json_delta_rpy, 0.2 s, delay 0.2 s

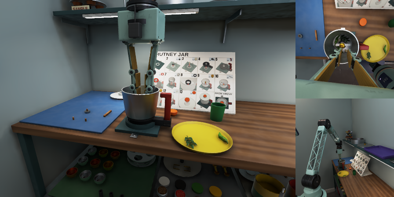R 706 -194 131, 0 0 -100, -96 -27 0, 23. Camera 416 180 266, 55 -78 -30, -81 -58 1

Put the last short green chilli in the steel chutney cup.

{"arm": {"position": {"x": 0.0, "y": 0.0, "z": 6.2}}}
